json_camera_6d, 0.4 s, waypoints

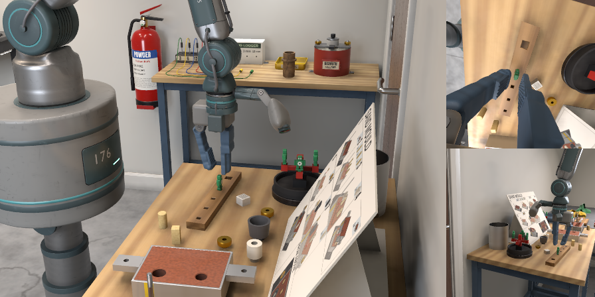R 0 41 1238, 3 92 38, 95 10 -30, 19. Camera 582, -3 -92 -38
{"arm": {"position": [0.000, 0.041, 1.238], "rotation": [0.314, -0.370, 0.874, 0.949, 0.097, -0.299], "gripper": 0.019}}

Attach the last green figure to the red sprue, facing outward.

{"arm": {"position": [-0.003, 0.071, 1.252], "rotation": [0.314, -0.370, 0.874, 0.949, 0.097, -0.299], "gripper": 0.019}}
